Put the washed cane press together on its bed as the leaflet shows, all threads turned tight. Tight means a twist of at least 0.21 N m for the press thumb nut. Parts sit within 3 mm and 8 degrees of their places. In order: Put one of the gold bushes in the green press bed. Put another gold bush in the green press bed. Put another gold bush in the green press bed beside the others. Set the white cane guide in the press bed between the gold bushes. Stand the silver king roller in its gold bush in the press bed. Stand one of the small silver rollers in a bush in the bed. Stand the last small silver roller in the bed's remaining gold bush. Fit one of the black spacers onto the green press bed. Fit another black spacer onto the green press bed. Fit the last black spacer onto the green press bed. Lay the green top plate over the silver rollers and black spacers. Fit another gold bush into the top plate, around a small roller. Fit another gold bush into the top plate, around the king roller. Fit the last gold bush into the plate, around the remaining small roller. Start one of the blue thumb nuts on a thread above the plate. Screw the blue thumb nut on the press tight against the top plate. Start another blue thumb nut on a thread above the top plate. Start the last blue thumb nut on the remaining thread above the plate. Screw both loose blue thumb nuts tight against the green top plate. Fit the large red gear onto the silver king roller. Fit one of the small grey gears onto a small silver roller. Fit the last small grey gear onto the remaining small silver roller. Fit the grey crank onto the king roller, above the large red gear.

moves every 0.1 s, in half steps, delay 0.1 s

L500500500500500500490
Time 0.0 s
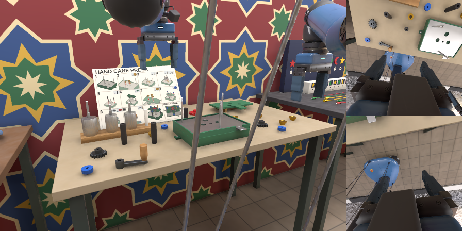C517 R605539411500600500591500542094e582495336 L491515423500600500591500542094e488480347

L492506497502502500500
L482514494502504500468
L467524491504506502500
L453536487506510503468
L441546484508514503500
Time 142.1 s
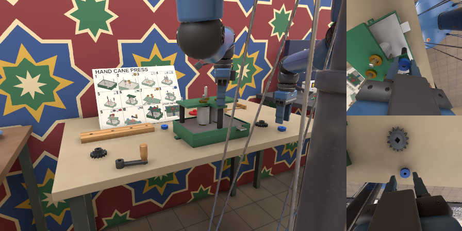C517 R616576466500600499578500563046e611494389 L545550444499600500474500403031e518494370

L500500500500608500500
L500500500500608500500
L500500500500608500500
L500500500500608500500
L500500500500602500511
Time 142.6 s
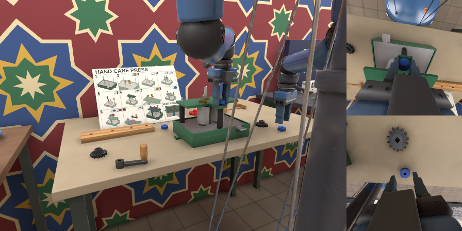C517 R616576466500600499578500563046e611494389 L546550445500600501404500472031e518494369

L500500500500562500500
L500500500500512500500
L500500500500456500500
L500500500500414500500
L500500500500396500500
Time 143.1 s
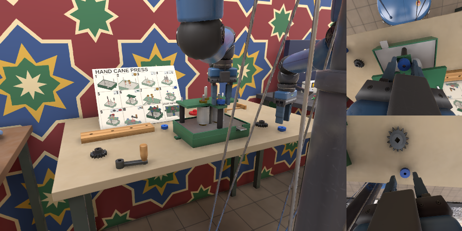C517 R616576466500600499578500563046e611494389 L546550445500600501401500486042e518494369

L500498498500392500500
L500498498500394500500
L500500500500394500500
L500500500500394500500
L500500500500394500500
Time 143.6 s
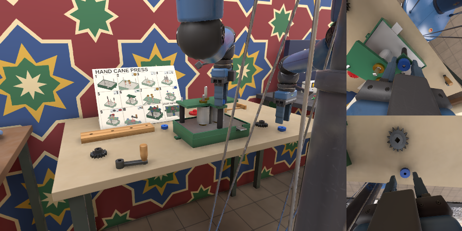C517 R616576466500600499578500563046e611494389 L546550444499600500459500409042e518494370

L500500500500394500500
L500500500500394500500
L500498500500394500500
L500498500500394500500
L500500500500394500500
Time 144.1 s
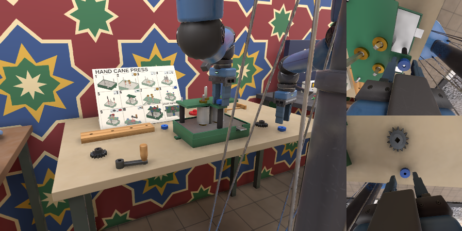C517 R616576466500600499578500563046e611494389 L546550444500600500556500417042e518494370

L500500500500394500500
L500500500500394500500
L500500500500392500500
L500500500500392500500
L500498500500394500500
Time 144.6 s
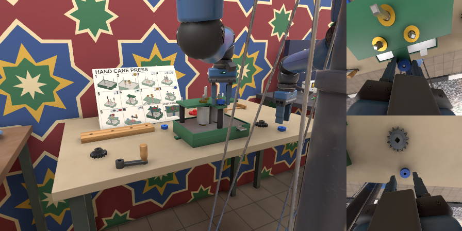C517 R616576466500600499578500563046e611494389 L546550444500600499600500504042e518494370

L500498500500394500500
L500500500500394500500
L500500500500394500500
L500500498500394500500
L500500500500392500500
